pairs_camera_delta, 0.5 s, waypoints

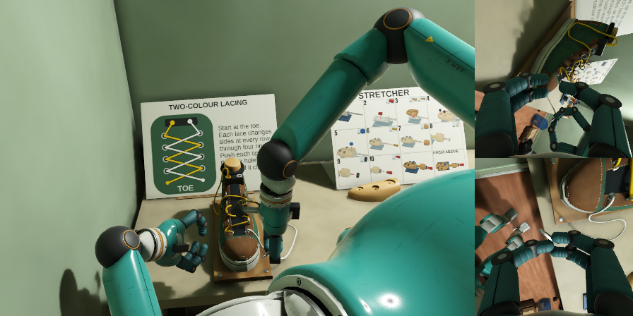R 74 197 791, 2 82 57, 4 -57 82, 0, tips 0 -9 129, 12 5 130, -12 2 129. L -73 176 824, 52 12 84, 19 -98 2, 13, tips 0 16 130, 12 -15 131, -12 -15 131. Base. Camera 613, -5 -90 -44

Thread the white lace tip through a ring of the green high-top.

R: position x=-46 y=-38 z=+31 rotation rx=+6.0 ry=+25.0 rz=+12.1 thumb thumb_x=+0 thumb_y=+2 thumb_z=-2 index index_x=+0 index_y=-3 index_z=-2 middle middle_x=+0 middle_y=-1 middle_z=-1 | L: position x=+0 y=+0 z=+0 grip=-1 thumb thumb_x=+0 thumb_y=+0 thumb_z=+0 index index_x=+0 index_y=+0 index_z=+0 middle middle_x=+0 middle_y=+0 middle_z=+0 | base forward=+0 left=+0 turn_left=+0.0
